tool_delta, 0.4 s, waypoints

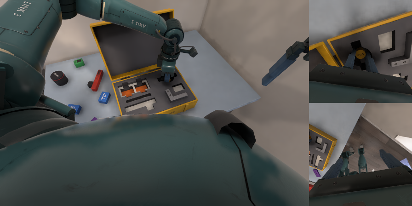R 308 224 172, 0 100 0, 91 0 -41, 110. L 56 445 394, 0 100 -1, -15 -1 -99, 29. Base. Head 24 59. Camera 497, 0 86 52, 100 0 0

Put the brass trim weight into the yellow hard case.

L500500500500499500515
